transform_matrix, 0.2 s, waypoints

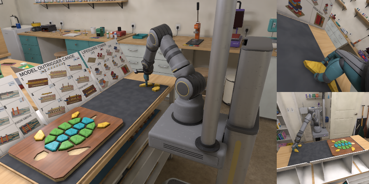R 445 -350 27, 0 0 -100, 44 -90 0, 20, tips 13 16 104, 12 61 106, 6 37 58. Base. Camera -137 804 589, 44 -78 -44, -88 -47 -4
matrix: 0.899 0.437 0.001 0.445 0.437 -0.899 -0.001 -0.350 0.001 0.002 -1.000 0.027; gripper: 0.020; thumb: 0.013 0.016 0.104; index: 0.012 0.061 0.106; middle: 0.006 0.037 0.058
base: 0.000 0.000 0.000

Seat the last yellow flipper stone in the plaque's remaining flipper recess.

matrix: 0.889 0.457 0.001 0.445 0.457 -0.889 -0.001 -0.346 0.001 0.002 -1.000 0.046; gripper: 0.005; thumb: 0.014 0.031 0.101; index: 0.014 0.048 0.103; middle: 0.005 0.037 0.056
